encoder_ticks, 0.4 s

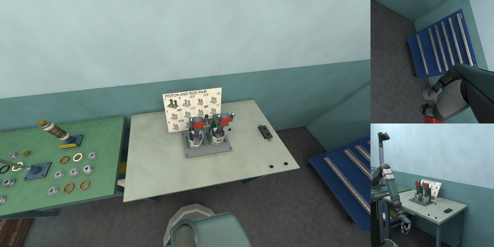R joints 8 55 95 -12 -37, 700 -93 67, 14 -38 -91, 93 36 -1, 9, tips 15 30 124, 15 64 125, 6 43 74. Torso joints 701. Base. Head 79 55. Camera -44 244 842, 11 56 -82, 98 -19 0
2134,2669,3123,1910,1630,9,15,30,124,15,64,125,6,43,74,701,0,0,2048,2948,2675

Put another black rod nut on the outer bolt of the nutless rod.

2134,2666,3128,1908,1630,9,15,30,124,15,64,125,6,43,74,701,62,0,2052,2948,2675
